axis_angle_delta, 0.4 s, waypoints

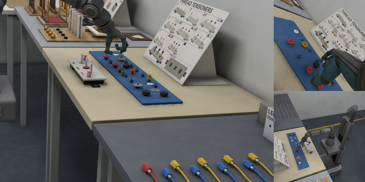R 555 63 61, 4 1 -100, 97 22 4, 20, tips 13 16 91, 14 62 92, 6 36 62. Base. Camera 35 -1536 470, 34 89 -31, 94 -33 8

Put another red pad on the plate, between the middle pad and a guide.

position: 0.2 0.1 -4.5; rotation: 0.00 -0.02 1.00 5.2; gripper: 2.1; thumb: 0.0 0.0 0.0; index: 0.0 -0.1 0.0; middle: 0.0 0.1 0.0
base: 0.0 0.0 0.0
